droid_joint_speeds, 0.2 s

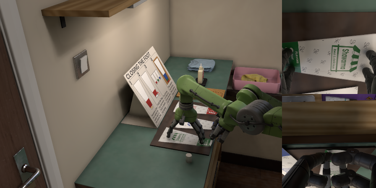R joints -24 -15 13 125 129 117 71, 446 -89 807, 50 0 -86, 0 100 0, 0, tips 0 1 147, 18 11 108, -18 11 108, -18 -11 108. L joints -30 28 37 35 137 123 -15, 563 -80 800, 1 0 -100, 100 -4 1, 126, tips 18 74 147, 18 -74 146, -18 -74 147, -18 74 147. Torso joints 634. Base. Camera 344 958 1572, 33 -82 -46, -94 -34 -6

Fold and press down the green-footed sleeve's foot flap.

[0.02, 0.00, -0.07, -0.04, 0.10, -0.16, 0.09, 1.00, 0.000, 0.000, 0.000, 0.000, 0.000, 0.000, 0.000, 0.000, 0.000, 0.000, 0.000, 0.000, 0.00, 0.00, 0.00, 0.00, 0.00, 0.00, 0.00, 0.00, 0.000, 0.000, 0.000, 0.000, 0.000, 0.000, 0.000, 0.000, 0.000, 0.000, 0.000, 0.000, 0.000, 0.000, 0.000, 0.00]
